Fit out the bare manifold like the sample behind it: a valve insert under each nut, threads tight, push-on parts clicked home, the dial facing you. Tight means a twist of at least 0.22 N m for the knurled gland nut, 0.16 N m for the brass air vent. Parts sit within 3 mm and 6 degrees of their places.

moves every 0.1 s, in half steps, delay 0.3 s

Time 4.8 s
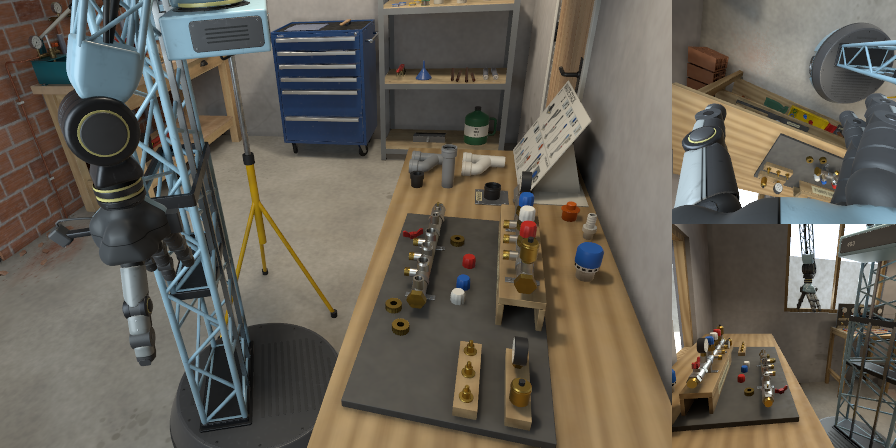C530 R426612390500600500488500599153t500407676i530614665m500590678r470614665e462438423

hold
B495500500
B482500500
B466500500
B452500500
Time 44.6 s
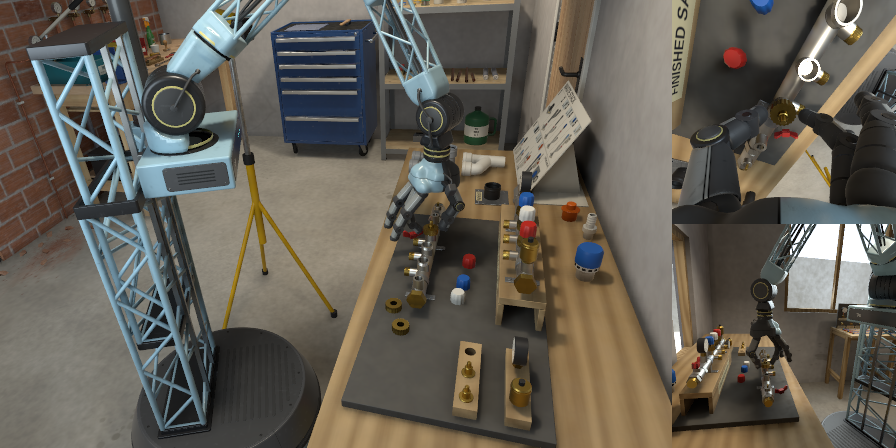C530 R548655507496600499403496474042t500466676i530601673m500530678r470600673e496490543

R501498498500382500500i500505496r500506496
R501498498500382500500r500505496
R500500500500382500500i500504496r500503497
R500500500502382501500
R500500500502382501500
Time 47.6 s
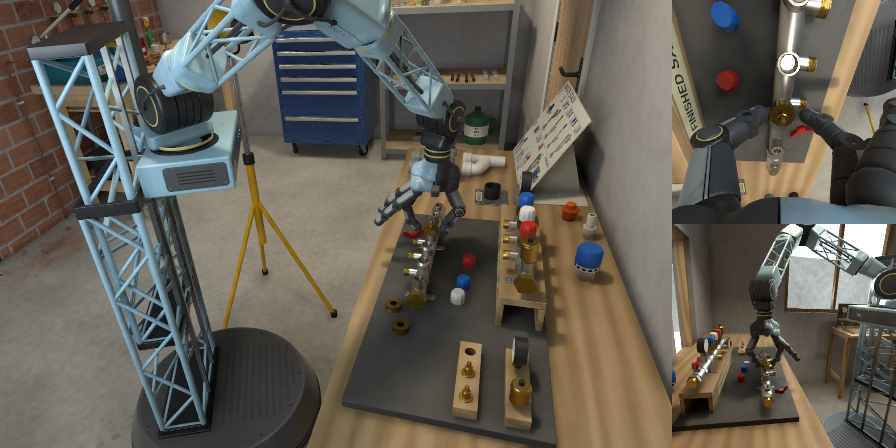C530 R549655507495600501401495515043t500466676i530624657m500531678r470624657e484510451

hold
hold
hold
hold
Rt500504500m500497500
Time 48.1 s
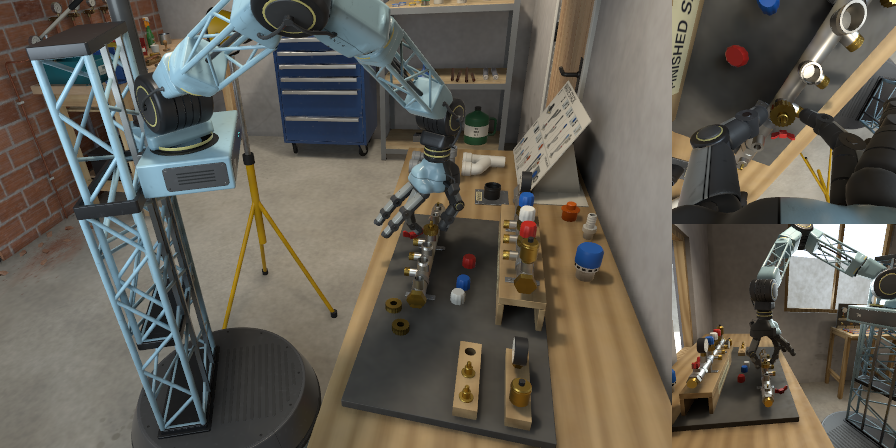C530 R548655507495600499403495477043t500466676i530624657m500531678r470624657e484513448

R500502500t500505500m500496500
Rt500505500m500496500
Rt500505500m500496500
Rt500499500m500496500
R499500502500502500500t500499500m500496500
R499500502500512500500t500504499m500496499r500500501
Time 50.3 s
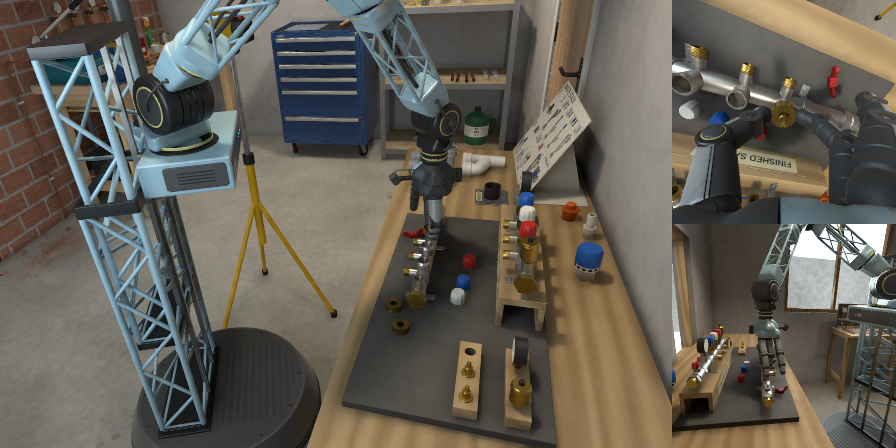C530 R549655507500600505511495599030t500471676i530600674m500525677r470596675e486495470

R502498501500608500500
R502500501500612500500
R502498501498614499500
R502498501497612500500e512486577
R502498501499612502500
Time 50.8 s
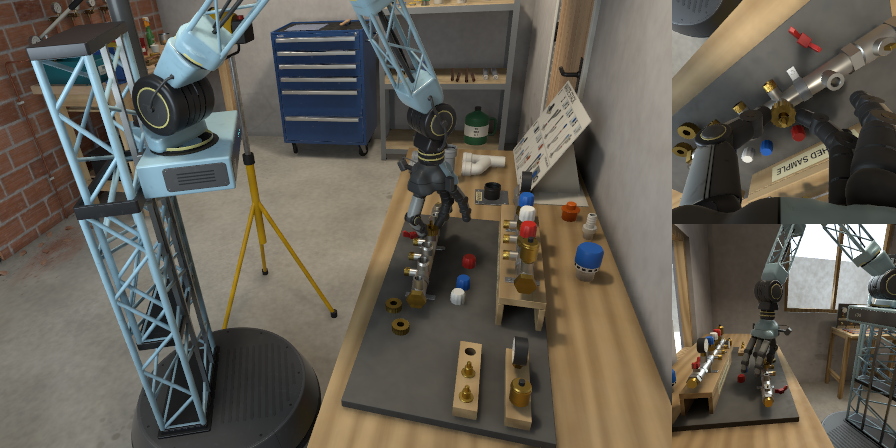C530 R549655507504600503586495550030t500472676i530594676m500525677r470595676e488488487

R500500500500614500500
R500498500500614500500
R502498501500612500500
R500500500500612500500
R500500500497612500500
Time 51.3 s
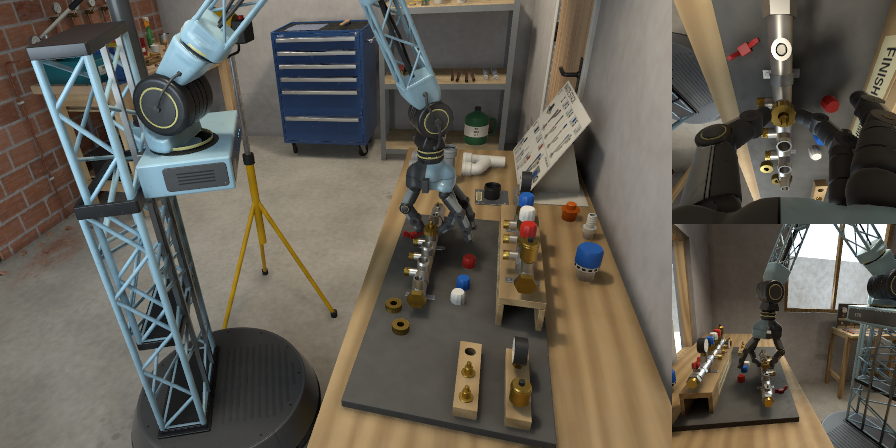C530 R549656507504600499589496454030t500472676i530594676m500525677r470594676e491485506

R499498502499612502500
R500498500499612502500
R500498500500614500500
R499500502500614500500e508512555
R499500502500612500500
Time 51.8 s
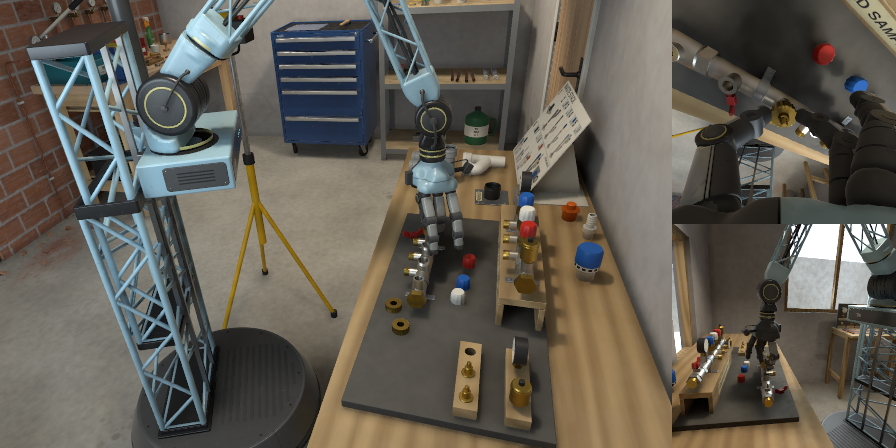C530 R549656506500600496509496401030t500472675i530594676m500525677r470594676e494485523

R499498502499612502500
R499498502499612502500e507516552
R499498502499612502500
R499498502500606500500
R499500502500594500500
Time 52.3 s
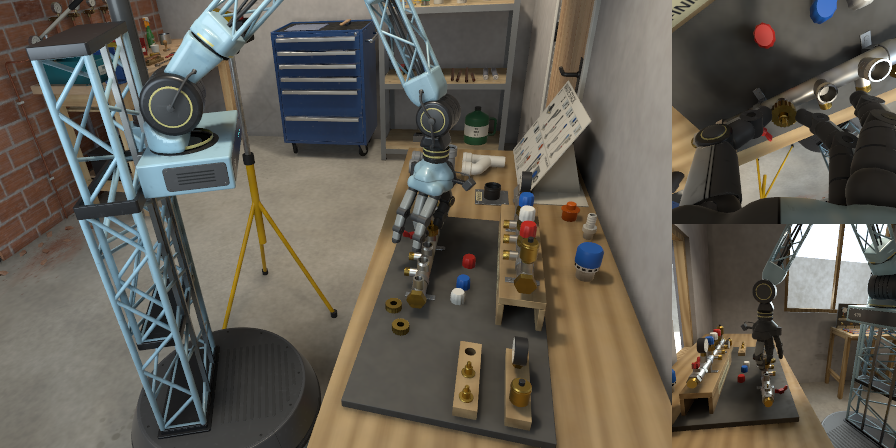C530 R549656506497600498427496431030t500472675i530594676m500525677r470594676e496489538

R499498502500574500500
R499498502500552500500
R499498502500530500500
hold
hold
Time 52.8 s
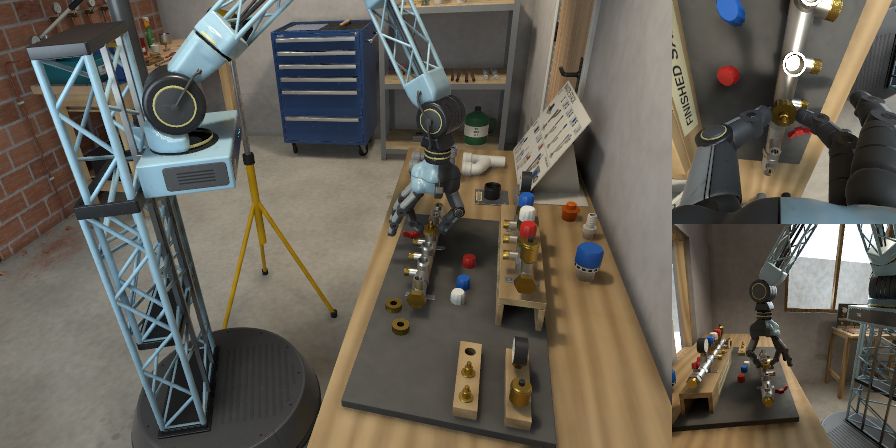C530 R549656507496600501402495521031t500472675i530594676m500525677r470594676e498493548

Rt500513496
Rt500506498m500491497
Rt500499500m500500501
Rm500501500
hold
R497498498t500500499m500501500
R497498498500498500500t500499500i500504498m500502500r500504498
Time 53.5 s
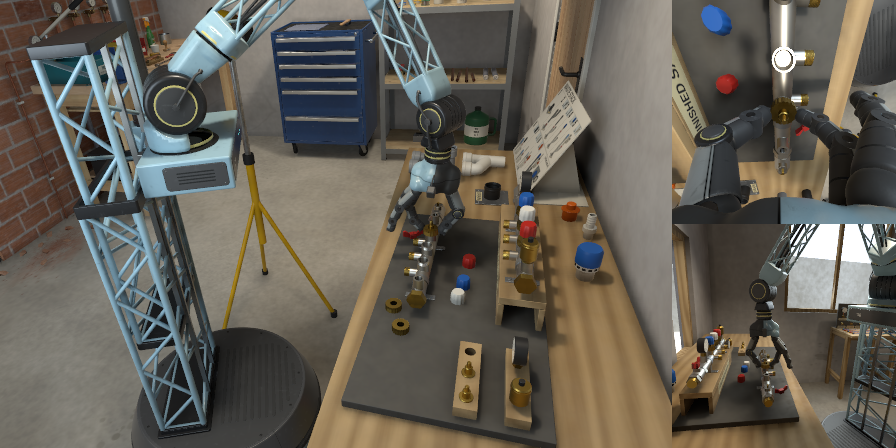C530 R549655507496600502406495534033t500470676i530594676m500526678r470594676e498494550

R498500499500488500500t500497500m500504500
R498502499500474500500
R500504500500452500500t500498500m500502500
R500504500500436500500t500499500i500508496r500508496
R501504498498434499500i500513493m500501500r500517490
R500504500498442499500i500519488r500519488
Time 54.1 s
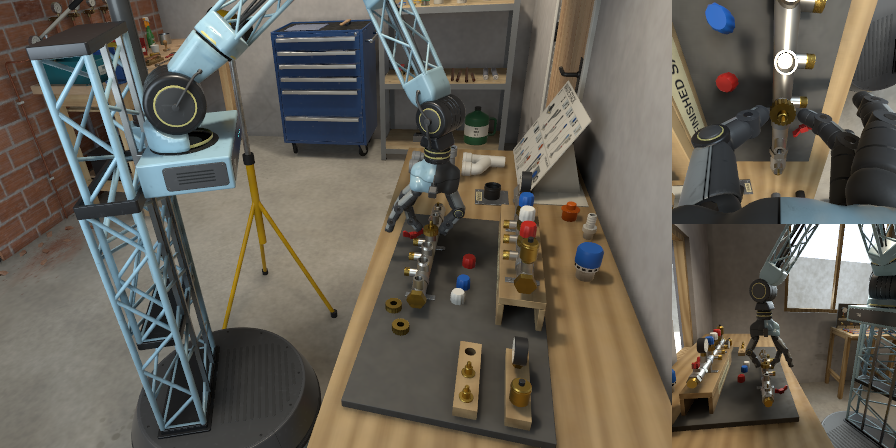C530 R548655507496600502403495526039t500467676i530597674m500530678r470598674e498493548

R499502502500456500500i500514491r500516489
R498502499500472500500i500510493r500510492
R501502498500484500500i500506495r500507495
R500500500500492500500i500506496
Rr500502498
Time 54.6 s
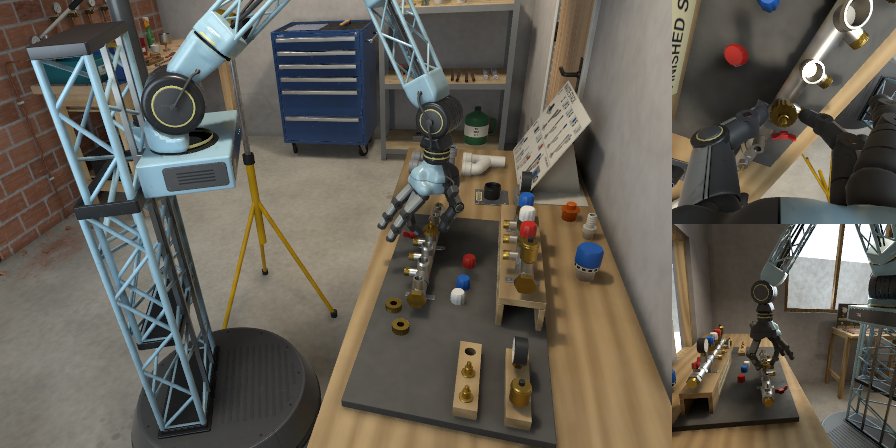C530 R548656507496600499403496475042t500466676i530615664m500531678r470617663e497491543

Ri500503498
Ri500501499r500501499
hold
Rt500501500m500499500
R500500497t500505500m500495500
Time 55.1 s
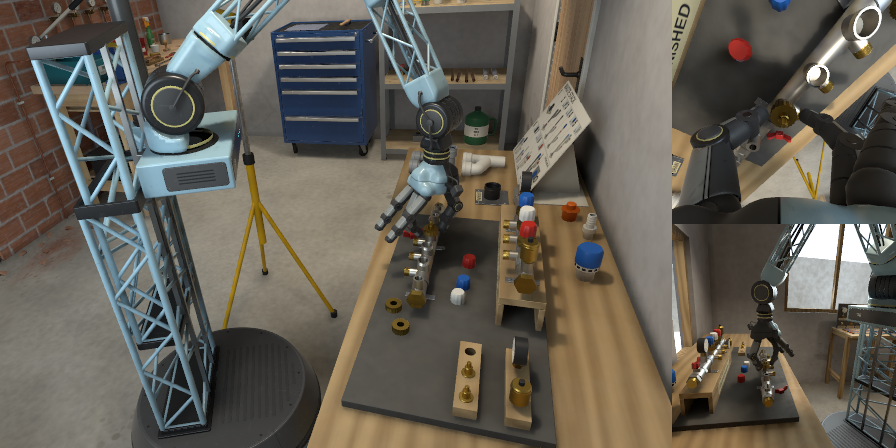C530 R548657507496600499405496468042t500466676i530624657m500531678r470624657e497491542

R500502497
R500502497t500505500m500495500
Rt500499500m500495500
R498500499t500506498i500502498m500491497r500499501
Rt500520493i500499501m500472488r500493506
Rt500532486i500495504m500456476
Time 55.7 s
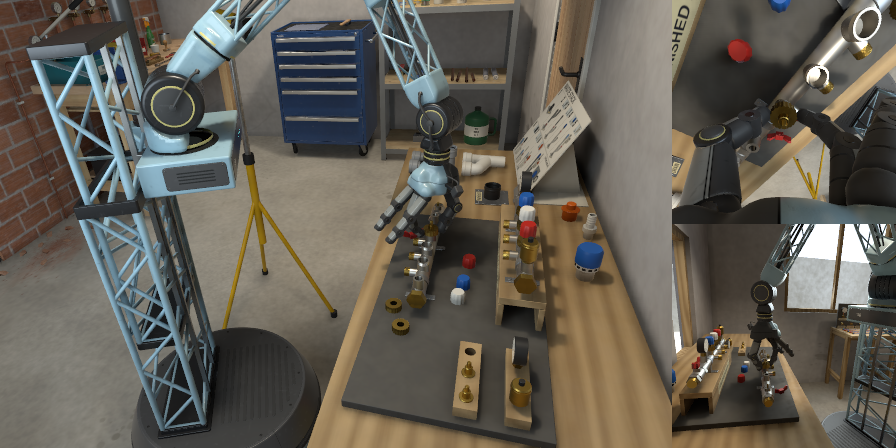C530 R548657506496600499405496468035t500470676i530623659m500527678r470625656e497491542

Rt500535484i500492507m500452473r500492506
Rt500535484i500491507m500452473r500492506
R498498499500502500500i500492506r500492506
R498498499500514500500i500492505r500492505e500500497
R498498499500526500500r500492505
R498498499500540500500i500495503r500492505
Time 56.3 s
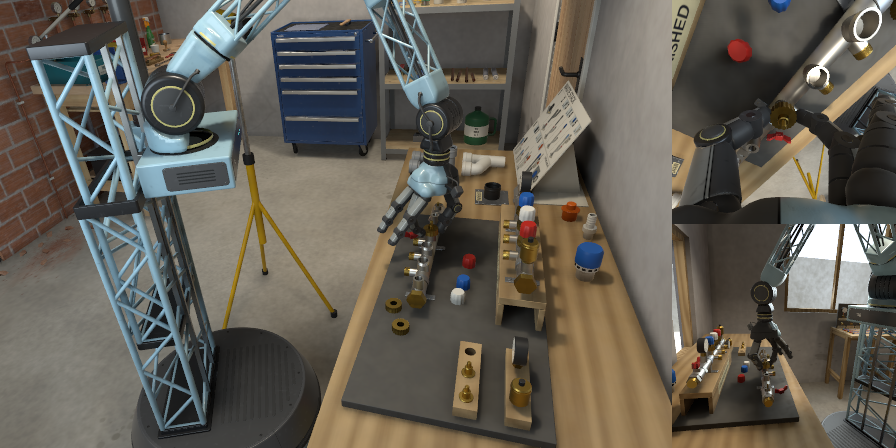C530 R548657506496600499405496468029t500472675i530616664m500524677r470617663e498491542

R498498499500550500500i500493504r500492505
R498498499500556500500r500492505
R498498499500556500500r500493503
R498498499500558500500t500534485i500497502
R498498496500556500500
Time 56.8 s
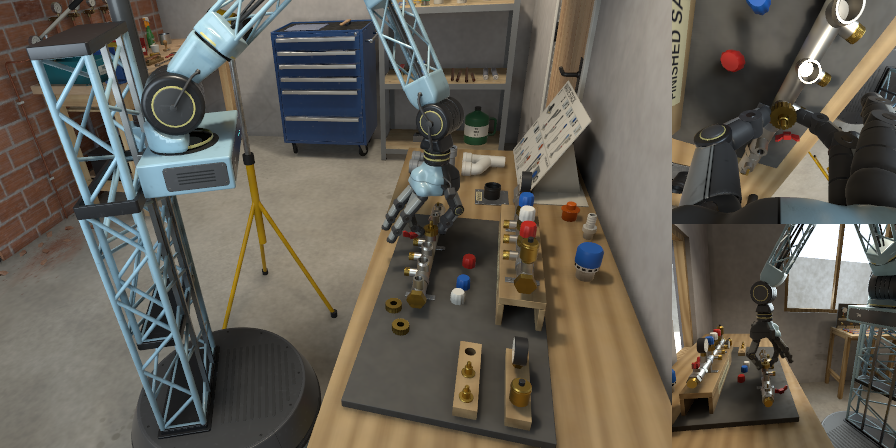C530 R548657506496600500400496491029t500472675i530605672m500524677r470603672e498492544

R497498493500550500500r500498501
R498498496500540500500i500500499
R498500499499524502500
Ri500500499
Ri500496502
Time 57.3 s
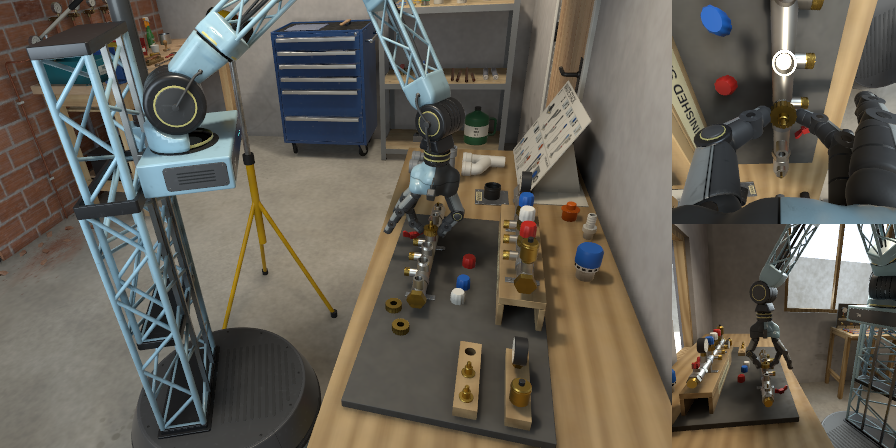C530 R548657507496600502407496536029t500472675i530599675m500524677r470596675e498494549

hold
Rt500526490i500497501m500463482
R498498499t500509498i500501499m500486496
Rt500499500i500503498m500500501
R498498499m500501500
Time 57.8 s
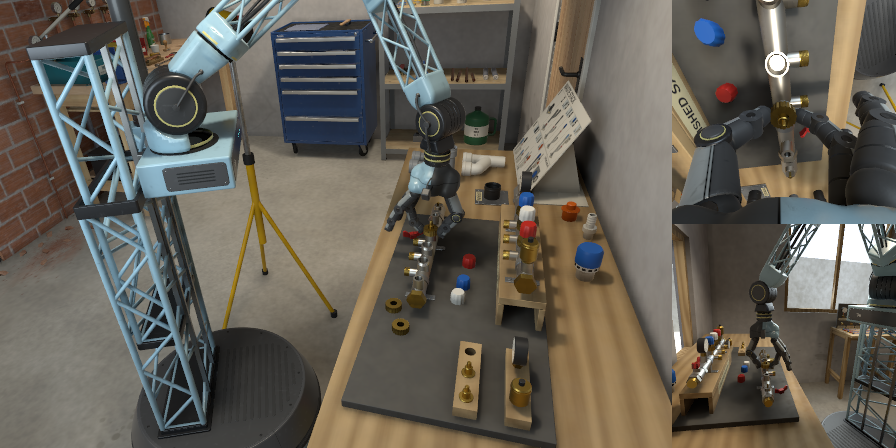C530 R548657506496600502410496544029t500472675i530596676m500524677r470595676e499495551

R498496499t500500499i500502499
R500486500t500500499m500500499
R500472500t500498499m500502499
R500452500t500497500
R500438497500498500500i500502499m500503500r500502499e467468516
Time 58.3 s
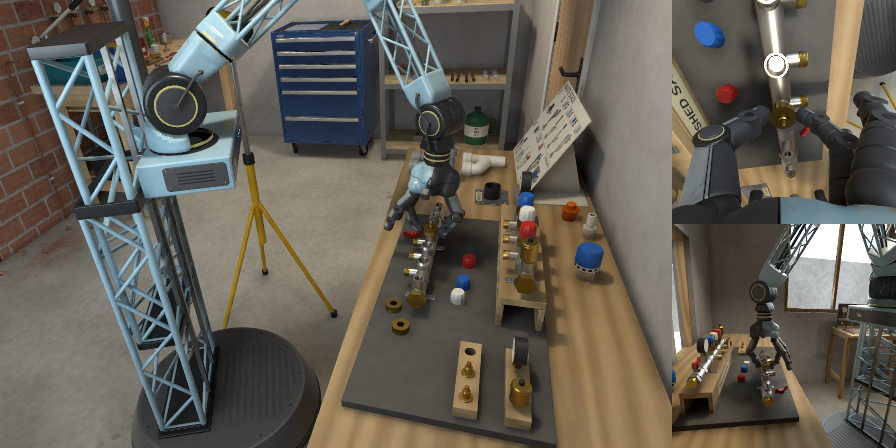C530 R548657506496600502411495545034t500469675i530598674m500526678r470595676e498495551

R499442480500488500500t500499501i500513493m500504501r500515492e474476513
R500460458500476500500i500519488r500520489e489486492
R502478425500470500500t500500501i500519487r500520488
R501490398501470498500i500513491r500515489
R500498380500472497500i500508494m500501500r500510492
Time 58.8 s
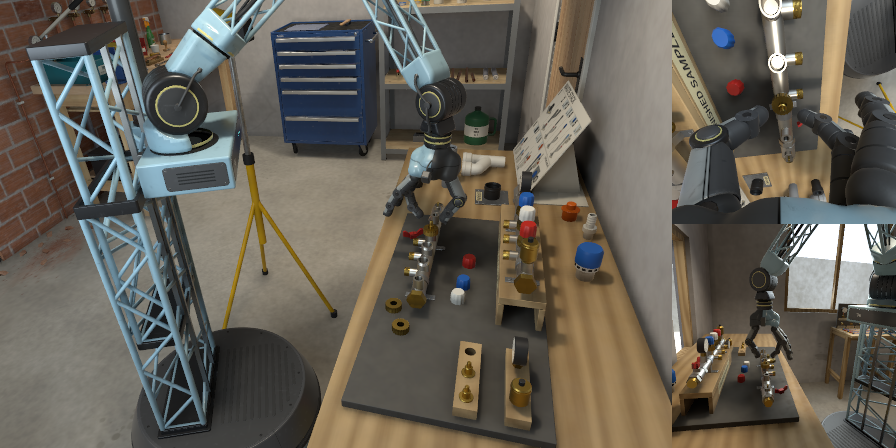C530 R548645505496600502410496542040t500466675i530602672m500529677r470599674e492489553

R501502374500474497500i500504497
R500506372498476499500t500499500i500502498r500505496
R498510371498478499500
R498514371500480497500
R500514372500480497500i500503497r500502498
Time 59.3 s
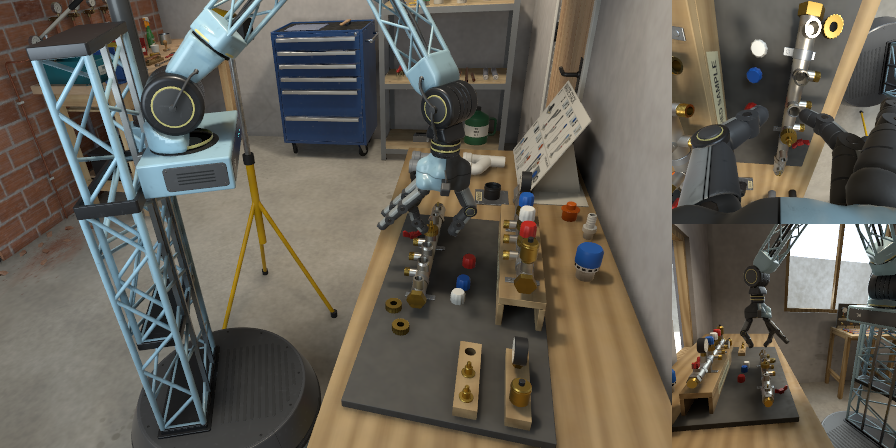C530 R548642480497600501402497518042t500466676i530623658m500531678r470622660e496489537

R500518372500478497500
R501518374500478497500
R500522372500480497500
R500524375500478497500r500503497
R499528377500476497500i500504496
